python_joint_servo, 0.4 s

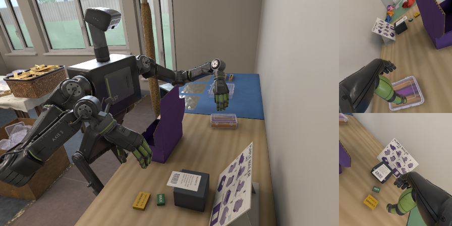R joints 30 62 -8 131 72 -89 20, 398 -269 220, 0 0 -100, 91 42 0, 59, tips 15 10 124, 21 85 125, 4 84 125, -12 85 122, -27 87 109. L joints 21 56 1 95 88 -92 -48, 433 384 139, -1 0 -100, -51 86 0, 85, tips 15 4 124, 21 -97 125, 4 -97 125, -12 -97 121, -27 -96 107. Torso joints 419. Base. Camera 806 -641 658, -50 73 -46, 84 53 -8
right.servo_j([0.516, 1.084, -0.145, 2.281, 1.249, -1.553, 0.343])
right.gripper.move(0.059)
right.move_thumb(0.015, 0.010, 0.124)
right.move_index(0.021, 0.085, 0.125)
right.move_middle(0.004, 0.084, 0.125)
right.move_ring(-0.012, 0.085, 0.122)
right.move_little(-0.027, 0.087, 0.109)
left.servo_j([0.372, 0.983, 0.018, 1.659, 1.531, -1.602, -0.833])
left.gripper.move(0.085)
left.move_thumb(0.015, 0.004, 0.124)
left.move_index(0.021, -0.097, 0.125)
left.move_middle(0.004, -0.097, 0.125)
left.move_ring(-0.012, -0.097, 0.121)
left.move_little(-0.027, -0.096, 0.107)
torso.move(0.419)
base.move(0.000, 0.000, 0.000)

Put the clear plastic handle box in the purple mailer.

right.servo_j([0.516, 1.085, -0.145, 2.281, 1.250, -1.553, 0.344])
right.gripper.move(0.060)
left.servo_j([0.430, 0.958, -0.038, 1.510, 1.523, -1.617, -1.004])
left.gripper.move(0.096)
left.move_thumb(0.015, 0.010, 0.124)
left.move_index(0.021, -0.103, 0.125)
left.move_middle(0.004, -0.103, 0.125)
left.move_ring(-0.012, -0.104, 0.122)
left.move_little(-0.028, -0.103, 0.104)
